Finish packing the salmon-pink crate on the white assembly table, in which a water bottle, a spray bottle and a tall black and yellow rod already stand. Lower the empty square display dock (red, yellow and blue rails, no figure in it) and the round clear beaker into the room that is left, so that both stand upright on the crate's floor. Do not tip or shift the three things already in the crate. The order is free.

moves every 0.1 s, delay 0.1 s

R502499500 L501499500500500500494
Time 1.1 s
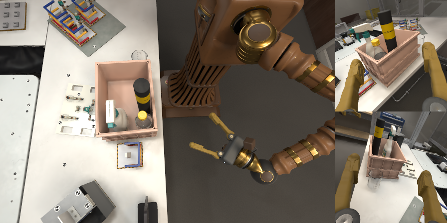C573 R483619415490512401400496509100e534575522 L538630277420510559559495581100e641592286

L497501496502497499500
L490504490506493498488
L484507485510488497500
R502499500 L481509481512484496494
L480509480513482496500
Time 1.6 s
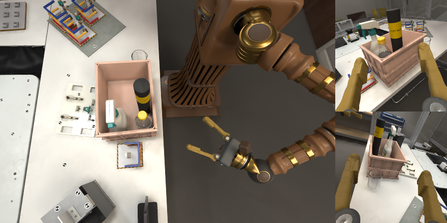C573 R483619415490512401400496509100e534575522 L534631274415507552551488585084e640593285

L480508481512481496494
L481508481512481496500
L482508482511480495494
L482508482510480495500
L482508483509479494495
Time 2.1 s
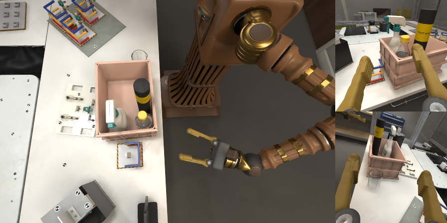C573 R483619415490512401400496509100e534575522 L525635265404505527524469592069e640597284

L483509484508480493500
L483509485508480492495
L483509486507480491500
L483509487507480490494
L484509488507480489500
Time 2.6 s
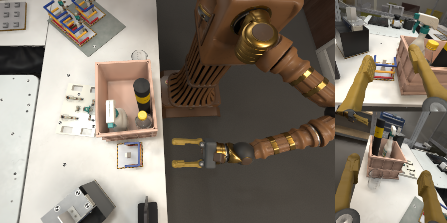C573 R483619415490512401400496509100e534575522 L517639258401514498492456590056e641603284

L484509489506481489495
L484509491506482488500
L484509492506483487496
L484509492507483485500
L484509493507484485495
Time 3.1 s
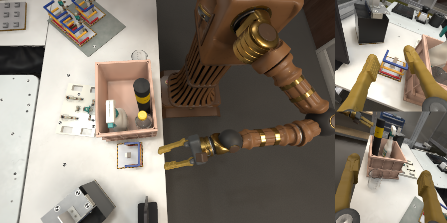C573 R483619415490512401400496509100e534575522 L509644254409532474461452578044e638617282

L484509494508484484500
L485509496508485484495
L485509497509486484500
L485509499509487484500
L485508500510487483500
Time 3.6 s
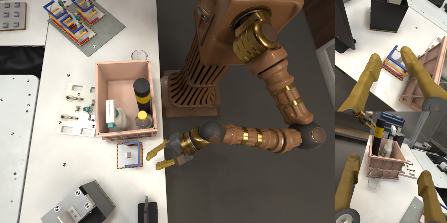C573 R483619415490512401400496509100e534575522 L500648251429558461432456558034e619619270

L485508502510487483500
L485508503511488483500
L486508504511489484500
L486508504512489484500
L486507505512489485500
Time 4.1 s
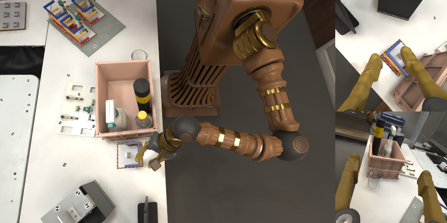C573 R483619415490512401400496509100e534575522 L494652252451578462415465539034e602614264

L485507506513489485500
L485507507513489485500
L486508507514489486500
L486509507514489487500
L486509507515489487500
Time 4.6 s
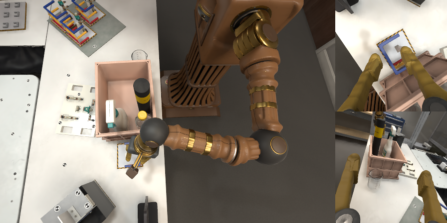C573 R483619415490512401400496509100e534575522 L486656254475593473404479518034e581607262

L485510508515489487500
L484511508515489488500
L485513508515489488500
L487515507512490491500
L490517506508493494500
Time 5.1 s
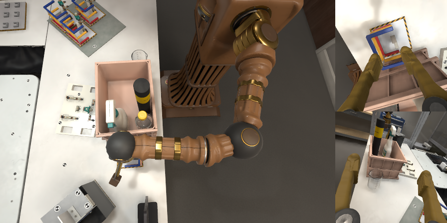C573 R483619415490512401401496509100e534575522 L479661257496600494400496498034e562602265

L494515504504496497500
hold
hold
hold
hold
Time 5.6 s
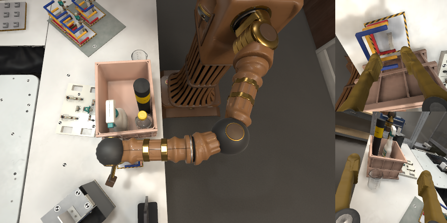C573 R483619415490512401400496509100e534575522 L476666258501600500400501493034e554602268

hold
hold
L504498500
hold
hold
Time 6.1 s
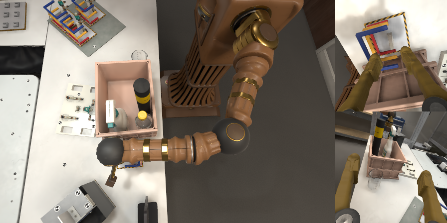C573 R483619415490512401400496509100e534575522 L476666258500600500400500493034e554602268

hold
L503500501
L502506501
L502515500
L501525500
L502530500501500501500
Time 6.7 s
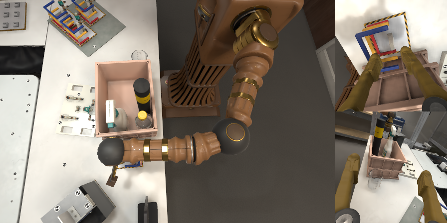C573 R483619415490512401400496509100e534575522 L476668258500600500400500493034e554603268

L502528500
L503522500
L502512501
hold
L502500501
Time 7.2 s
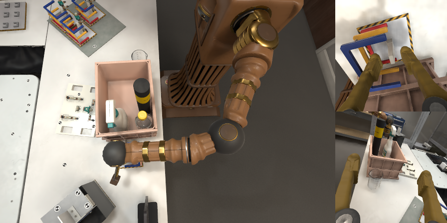C573 R483619415490512401400496509100e534575522 L476679258500600501400500493034e553606268

hold
hold
L503499500500500500466
hold
hold
hold
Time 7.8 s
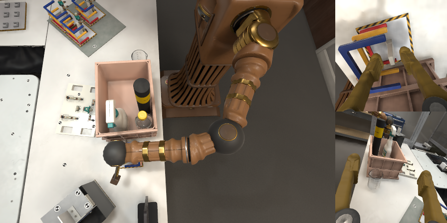C573 R483619415490512401400496509100e534575522 L476680258500600501400500493024e553606268

hold
L502498501
L502493501
L502484501
L502470501
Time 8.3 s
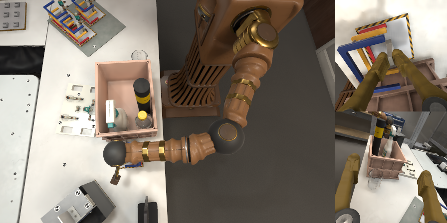C573 R483619415490512401400496509100e534575522 L476679258500600501400500493006e553606268

L502455501
L503443500
L503436500e483484509
L503433500e482483511
L503432501e478481513
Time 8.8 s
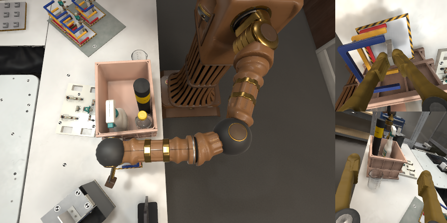C573 R483619415490512401400496509100e534575522 L476660258499600501400499493006e555601268

L503431501e476478515
L503431501
L503432501
L503432501
L503432503
